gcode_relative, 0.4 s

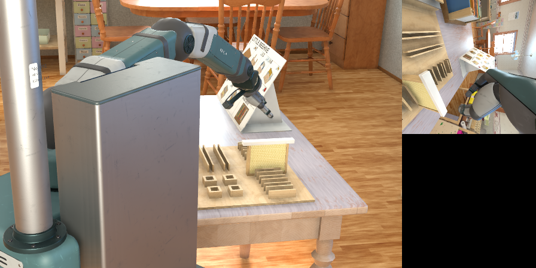R 130 -829 207, -45 -48 -76, 73 -68 0, 12, tips 15 28 124, 15 65 125, 7 44 74. Base. Camera -699 660 804, 54 -76 -37, -81 -59 2

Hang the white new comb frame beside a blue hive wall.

G91 G1 X-5.1 Y0.4 Z-53.9 A0.0 B0.0 C-0.5 S17.4
M100 (thumb) -0.1 -3.9 0.0
M100 (index) 0.3 3.7 0.0
